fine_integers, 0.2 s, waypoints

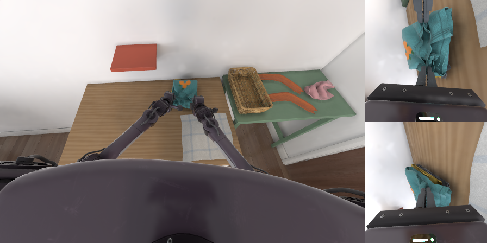R 623 -12 76, 82 27 -50, -52 -1 -86, 2. L 627 115 77, 80 -19 -57, -54 16 -82, 3. Base. Camera 119 7 728, 46 5 -88, 10 -99 0
62310,-1176,7588,-16475,14013,-6561,188,62697,11539,7660,-14309,18745,-9633,320,0,0,0

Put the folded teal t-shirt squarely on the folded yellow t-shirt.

61842,-1246,7390,-16388,13906,-6664,94,62036,11604,7564,-14259,18699,-9669,0,-1,8,-1
